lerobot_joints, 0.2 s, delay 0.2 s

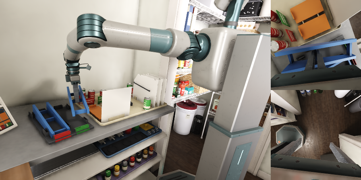R joints 21 109 -54 139 -102 56 -140, 278 -497 143, 0 0 -100, 0 -100 0, 128. L joints 50 96 -72 90 -80 66 86, 387 709 111, 3 -9 -100, -100 -7 -3, 9. Torso joints 764. Base. Camera -527 752 467, 87 -40 -29, -39 -92 10
{"right_j1.pos": 21.2, "right_j2.pos": 109.3, "right_j3.pos": -53.7, "right_j4.pos": 139.1, "right_j5.pos": -101.9, "right_j6.pos": 56.1, "right_j7.pos": -139.6, "right_grip.pos": 100, "left_j1.pos": 49.6, "left_j2.pos": 95.6, "left_j3.pos": -71.9, "left_j4.pos": 90.1, "left_j5.pos": -80.2, "left_j6.pos": 66.4, "left_j7.pos": 86.0, "left_grip.pos": 7, "t1.pos": 764.4, "forward.pos": 0.0, "left.pos": 0.0, "turn_left.pos": 0.0}

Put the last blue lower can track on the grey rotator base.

{"right_j1.pos": 21.2, "right_j2.pos": 109.3, "right_j3.pos": -53.8, "right_j4.pos": 139.0, "right_j5.pos": -101.9, "right_j6.pos": 56.1, "right_j7.pos": -139.6, "right_grip.pos": 100, "left_j1.pos": 45.9, "left_j2.pos": 93.6, "left_j3.pos": -75.6, "left_j4.pos": 78.6, "left_j5.pos": -74.3, "left_j6.pos": 60.8, "left_j7.pos": 92.9, "left_grip.pos": 0, "t1.pos": 764.5, "forward.pos": 0.0, "left.pos": -0.1, "turn_left.pos": 0.0}
